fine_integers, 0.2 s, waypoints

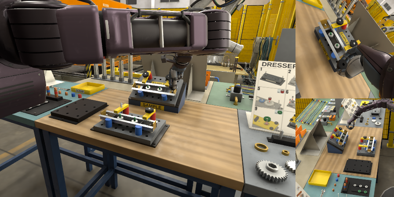R 604 -238 148, 1 0 -100, 89 46 0, 28, tips 12 19 104, 20 59 105, 5 59 105, -8 34 48, -18 34 43. Base. Camera -150 -433 366, 87 36 -34, 39 -92 2
60436,-23776,14782,16244,26840,50,2765,1224,1857,10418,1986,5909,10541,504,5855,10512,-806,3406,4799,-1822,3423,4330,0,0,0

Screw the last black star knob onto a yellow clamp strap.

57247,-19962,15512,12266,28933,110,1325,1429,3907,9837,1840,4718,10248,486,4882,10196,-812,3406,4801,-1795,3416,4324,-6,-16,-3
